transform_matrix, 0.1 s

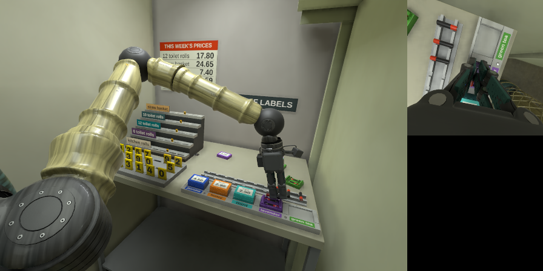R 221 -751 902, -16 -20 -97, -78 62 0, 9. Camera -212 -368 1249, 92 -26 -30, -26 -96 4
matrix: -0.602 -0.782 -0.165 0.221 -0.755 0.624 -0.201 -0.751 0.260 0.004 -0.966 0.902; gripper: 0.009

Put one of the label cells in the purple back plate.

matrix: -0.608 -0.776 -0.167 0.222 -0.750 0.631 -0.199 -0.750 0.259 0.004 -0.966 0.898; gripper: 0.000
